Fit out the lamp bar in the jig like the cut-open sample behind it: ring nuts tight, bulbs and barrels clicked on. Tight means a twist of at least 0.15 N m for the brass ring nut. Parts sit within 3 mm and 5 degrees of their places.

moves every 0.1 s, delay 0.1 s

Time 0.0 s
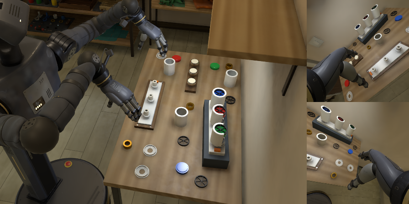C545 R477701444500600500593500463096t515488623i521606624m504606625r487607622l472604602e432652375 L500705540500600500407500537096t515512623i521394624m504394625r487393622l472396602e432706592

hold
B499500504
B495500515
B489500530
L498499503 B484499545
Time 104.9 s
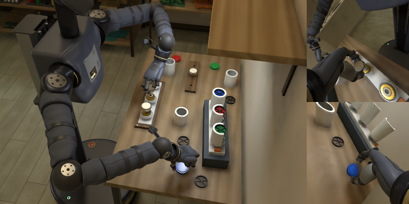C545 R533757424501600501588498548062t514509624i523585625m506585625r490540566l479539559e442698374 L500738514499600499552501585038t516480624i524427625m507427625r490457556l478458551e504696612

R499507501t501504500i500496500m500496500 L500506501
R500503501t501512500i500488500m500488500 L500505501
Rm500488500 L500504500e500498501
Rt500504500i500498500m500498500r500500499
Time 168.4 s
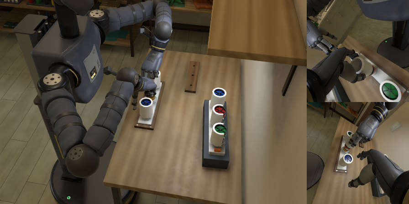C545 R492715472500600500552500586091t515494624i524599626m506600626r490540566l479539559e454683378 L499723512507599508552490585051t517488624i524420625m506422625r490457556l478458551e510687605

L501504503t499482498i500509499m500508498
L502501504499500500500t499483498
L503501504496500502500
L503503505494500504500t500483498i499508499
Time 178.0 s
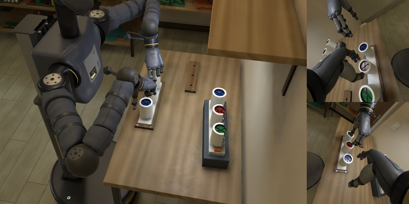C545 R492714473500600500552500586091t515494624i524599626m506600625r490540566l479539559e454683378 L500724518500600500482500598051t515486625i524420626m506420626r490460566l478461559e497688620

L507478525
L506484525m500492500
L506489521
L505494515
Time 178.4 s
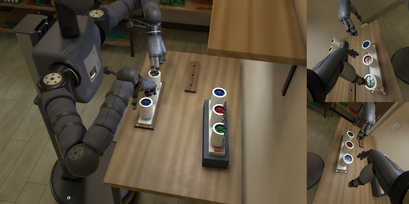C545 R492714473500600500552500586091t515494624i524599626m506600625r490540566l479539559e454683378 L502716528500600500482500598090t515506624i524400626m506401626r490460566l478461559e488684628

L503497509
L501499504
hold
hold
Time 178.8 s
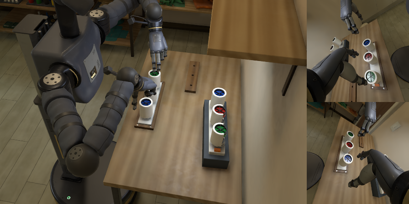C545 R492714473500600500552500586091t515494624i524599626m506600625r490540566l479539559e454683378 L503714532500600500482500598090t515506624i524400626m506400626r490460566l478461559e484683631

hold
hold
hold
hold
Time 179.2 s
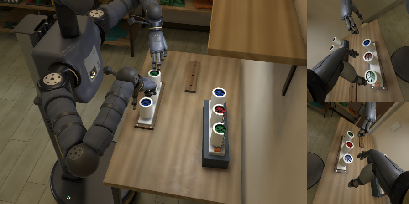C545 R492714473500600500552500586091t515494624i524599626m506600625r490540566l479539559e454683378 L503715531500600500482500598090t515506624i524400626m506400626r490460566l478461559e484683631

hold
hold
hold
hold
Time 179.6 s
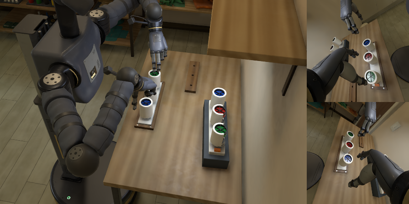C545 R492714473500600500552500586091t515494624i524599626m506600625r490540566l479539559e454683378 L503715531500600500482500598090t515506624i524400626m506400626r490460566l478461559e484683631

done
